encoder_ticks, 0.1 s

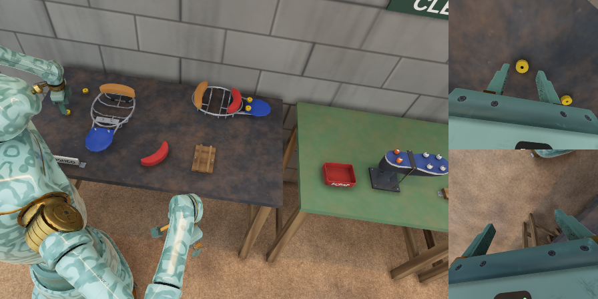R joints 50 84 -44 128 124 -113 79, 339 -378 205, 0 1 -100, -1 100 1, 110. L joints 65 93 -94 112 96 -68 12, 294 490 47, -1 0 -100, 49 87 0, 50. Torso joints 365. Base. Camera 112 -686 1218, 43 40 -81, 78 -62 11
2614,3009,1545,3507,3462,763,2944,110,2783,3108,979,3323,3137,1276,2182,50,365,0,0,2048

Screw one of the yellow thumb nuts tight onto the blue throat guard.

2614,3008,1545,3506,3462,762,2944,110,2760,3080,963,3298,3104,1320,2181,50,365,0,0,2048
